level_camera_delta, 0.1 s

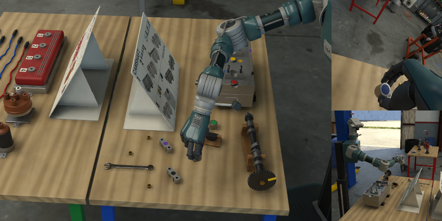R 104 1191 1211, -1 100 1, -45 0 -89, 23, tips 15 28 124, 24 66 125, 6 67 125, -10 42 56, -22 42 51. Base. Camera 1308, 0 64 77, 100 0 0

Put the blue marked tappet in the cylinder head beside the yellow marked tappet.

R500500500500500500485t502515496i499492498m500493498r500500500l501499501 B482518477
